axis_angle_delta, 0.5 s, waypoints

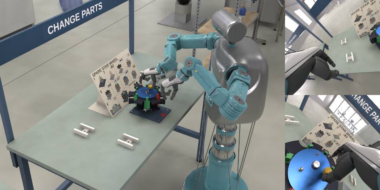R 504 -122 169, 17 -7 -98, 90 -39 19, 46, tips 14 4 124, 15 86 126, 6 43 74. L 401 299 347, 0 0 -100, -100 0 0, 6, tips 15 -32 124, 16 -62 125, 6 -44 74. Base. Camera 541 1841 1348, -1 -84 -54, -100 0 1

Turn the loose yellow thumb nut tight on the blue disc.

right position: 2.6 -0.7 0.0; rotation: 0.02 -0.01 1.00 6.9; gripper: 4.0; thumb: 0.1 0.6 0.0; index: 0.0 0.0 0.0; middle: 0.0 0.0 0.0
left position: 0.0 0.0 0.0; gripper: 0.6; thumb: 0.0 0.0 0.0; index: 0.0 0.0 0.0; middle: 0.0 0.0 -0.1
base: 0.0 0.0 0.0
